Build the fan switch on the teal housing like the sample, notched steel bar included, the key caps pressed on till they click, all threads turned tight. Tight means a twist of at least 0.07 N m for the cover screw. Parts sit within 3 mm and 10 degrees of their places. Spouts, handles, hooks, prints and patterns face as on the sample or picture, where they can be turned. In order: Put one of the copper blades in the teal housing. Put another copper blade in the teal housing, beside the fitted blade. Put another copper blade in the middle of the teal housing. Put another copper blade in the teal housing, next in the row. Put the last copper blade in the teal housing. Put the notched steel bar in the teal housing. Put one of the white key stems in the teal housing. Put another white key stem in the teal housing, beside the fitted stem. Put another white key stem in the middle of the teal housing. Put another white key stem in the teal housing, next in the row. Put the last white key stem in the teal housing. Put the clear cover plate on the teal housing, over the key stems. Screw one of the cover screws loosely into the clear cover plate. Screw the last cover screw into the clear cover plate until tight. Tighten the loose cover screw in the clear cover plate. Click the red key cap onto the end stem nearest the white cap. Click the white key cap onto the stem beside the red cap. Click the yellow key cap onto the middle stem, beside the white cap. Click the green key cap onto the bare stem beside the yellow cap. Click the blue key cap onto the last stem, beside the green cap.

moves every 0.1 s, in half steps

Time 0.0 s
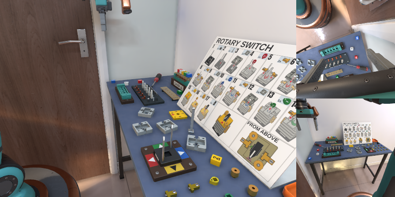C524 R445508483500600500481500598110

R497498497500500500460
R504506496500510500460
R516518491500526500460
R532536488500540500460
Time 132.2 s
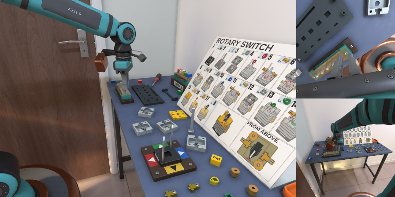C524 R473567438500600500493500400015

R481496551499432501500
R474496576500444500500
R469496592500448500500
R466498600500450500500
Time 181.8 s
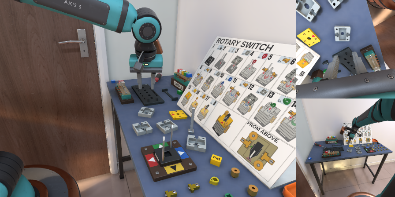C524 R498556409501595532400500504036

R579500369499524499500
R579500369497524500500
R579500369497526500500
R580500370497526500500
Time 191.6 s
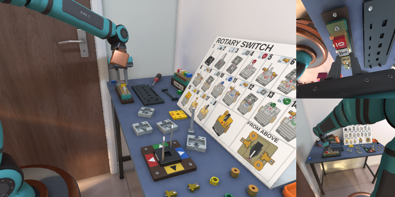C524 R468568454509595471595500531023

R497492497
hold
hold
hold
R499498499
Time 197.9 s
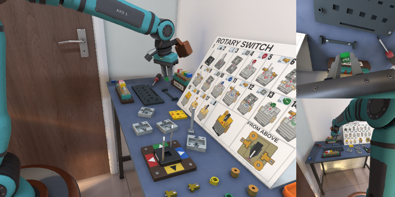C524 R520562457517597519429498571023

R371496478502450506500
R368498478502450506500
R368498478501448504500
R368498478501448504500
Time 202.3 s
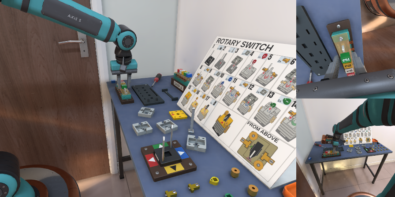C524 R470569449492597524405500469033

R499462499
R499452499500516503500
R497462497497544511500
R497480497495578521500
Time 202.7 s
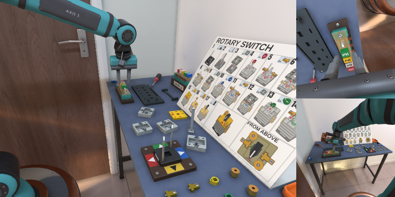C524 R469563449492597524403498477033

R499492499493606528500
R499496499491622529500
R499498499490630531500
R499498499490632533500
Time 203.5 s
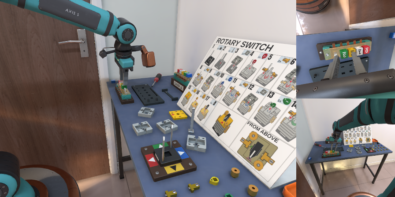C524 R469563449492597525466474590033

R499498499490634533500
R499496499490630533500
R499496499490622531500
R491498516490606528503
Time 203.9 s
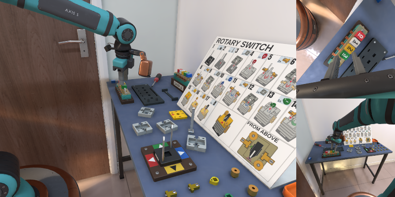C524 R469563449492596525540480589033

R477500547493584522500
R466502579496564517500
R459502598498554513500
R453502606499550511500
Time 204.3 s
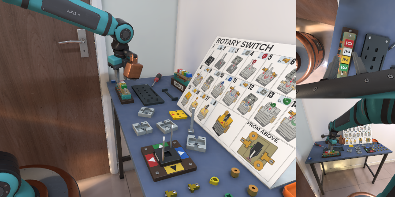C524 R465563459492596525575489565036

R450504609501548513500
R451504610501548513500
R451504610503548513500
R452502612503548513500
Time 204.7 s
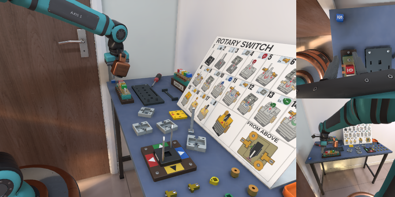C524 R458564477493596527591495541036

R451502610505548512500
R452508609504540510500
R453516606
R459528590
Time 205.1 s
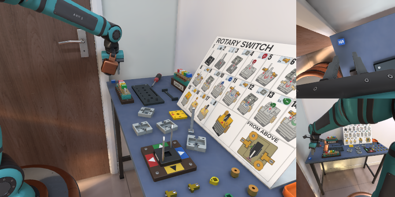C524 R450566495495595530598500519036

R471538561
R483534532
R494522511
hold
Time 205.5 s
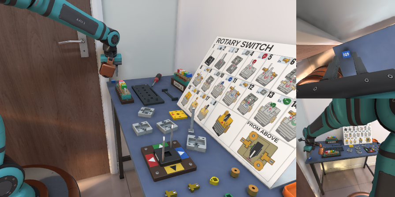C524 R446571503494595530598500518036

hold
hold
hold
R497516497500502500500
R497532497501504499500
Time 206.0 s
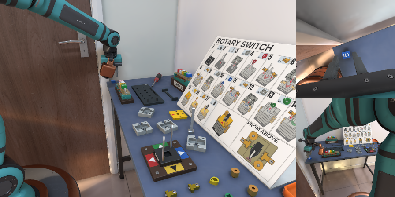C524 R446572503494595530598500518036

R497544497
R500540497
R500528497
R499516499
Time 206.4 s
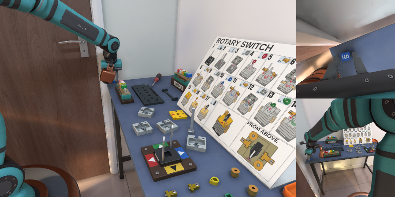C524 R446579503495595531599500516036

hold
hold
hold
R500498497500500500476
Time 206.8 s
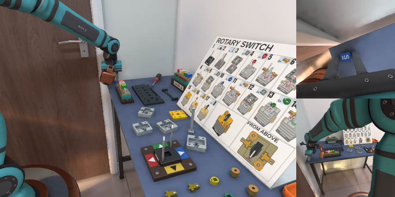C524 R446580503495595531599500516036

hold
hold
hold
R499484499
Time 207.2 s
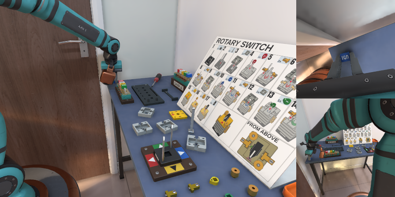C524 R446580503495595531599500516023

R499462499
R500432494
R501404486500496500500
R512402462500494500500
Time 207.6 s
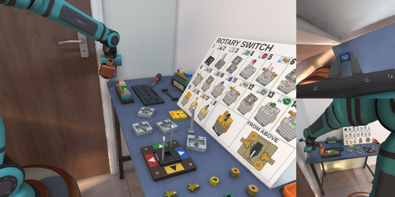C524 R447570502495595531599500517023

R527422428500492500500
R542450396500494500500
R550474375500494500500
R552488368500494500500
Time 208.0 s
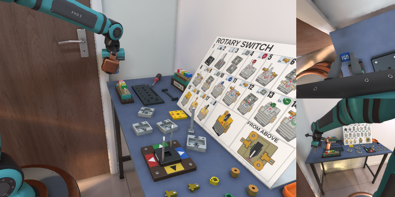C524 R454562486493595531598500521023

R552496366500492500500
R553498364499492499500
R553500364499492499500
R553500364499494499500
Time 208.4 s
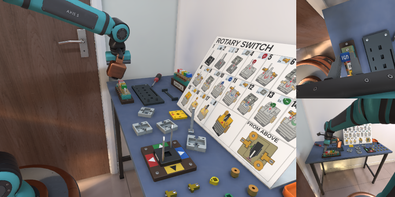C524 R462562464492595531597500526023

R555500363499494499500
R548502377497494500500
R539504399497492500500
R525506432
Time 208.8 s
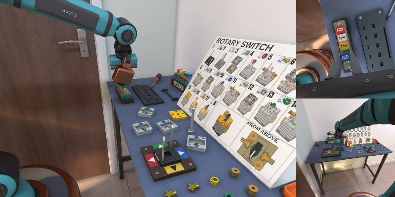C524 R470562446491595530596500529023

R514504461
R504502483500498500500
R500500494
hold
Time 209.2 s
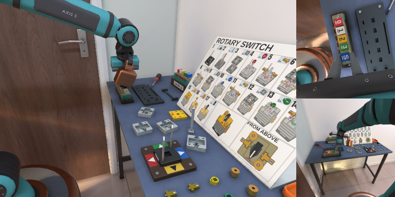C524 R471563442490595530595500530023

hold
R499512499
R497526500
R499534501
R499534501
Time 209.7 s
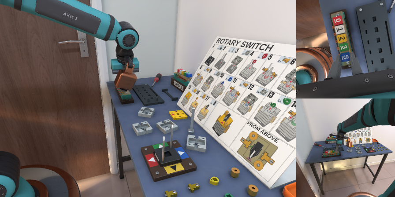C524 R471566443490595530595500531023

R499530499499500499500
R499524499
R499518499
R499516499
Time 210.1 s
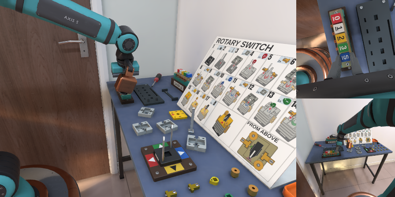C524 R471569443491595530595500531023

R499504499
R499494499
R499490499
hold
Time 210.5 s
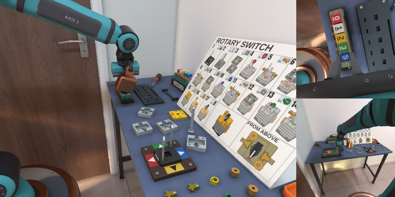C524 R471569443491595529595500531023

hold
hold
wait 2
R499500499
R499502499
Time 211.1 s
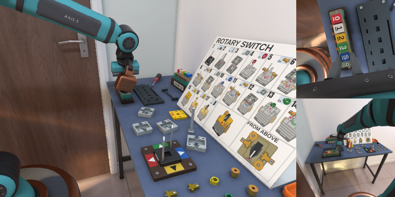C524 R471568443491595529595500531023

R499504499
R499500499500500500510
hold
hold
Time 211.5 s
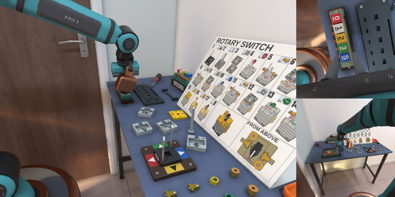C524 R471569443491595529595500531033

hold
R497494500
R497474500
R499450499501500499527
R496424496
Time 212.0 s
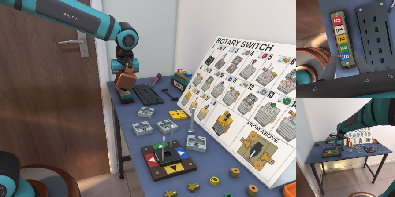C524 R471564443491595529595500530057

R491408492
R481398485
R470400478
R467416475
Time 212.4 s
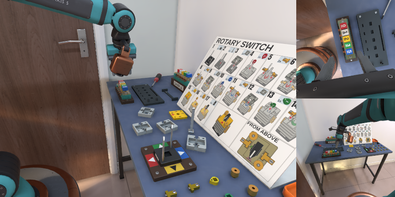C524 R468549440491595529595499530060

R470436478
R481462485
hold
hold
